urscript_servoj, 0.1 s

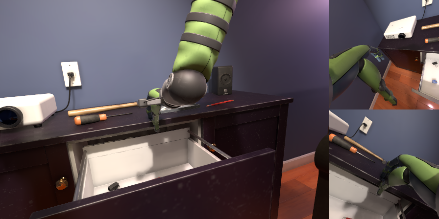R joints 9 36 -9 124 -145 65 158, 636 -478 798, 38 -39 -84, 60 -59 54, 39, tips 15 16 147, 23 68 143, 6 71 143. L joints -45 38 -14 80 -37 48 51, 670 -69 1054, 0 0 -100, -100 0 0, 118, tips 15 27 141, 23 -110 144, 6 -110 144. Torso joints 370. Camera 364 0 965, 43 -87 -23, -90 -42 -7
servoj([0.1493, 0.6232, -0.1551, 2.1613, -2.5233, 1.1261, 2.7600]) # right
rq_move(171) # right
set_thumb([0.015, 0.016, 0.147]) # right
set_index([0.023, 0.068, 0.143]) # right
set_middle([0.006, 0.071, 0.143]) # right
servoj([-0.7900, 0.6566, -0.2449, 1.3882, -0.6518, 0.8301, 0.8859]) # left
rq_move(0) # left
set_thumb([0.015, 0.027, 0.141]) # left
set_index([0.023, -0.110, 0.144]) # left
set_middle([0.006, -0.110, 0.144]) # left
set_torso([0.370])

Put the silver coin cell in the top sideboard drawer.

servoj([0.1497, 0.6188, -0.1553, 2.1544, -2.5208, 1.1176, 2.7528]) # right
rq_move(187) # right
set_thumb([0.015, 0.020, 0.148]) # right
set_index([0.023, 0.064, 0.143]) # right
set_middle([0.006, 0.067, 0.143]) # right
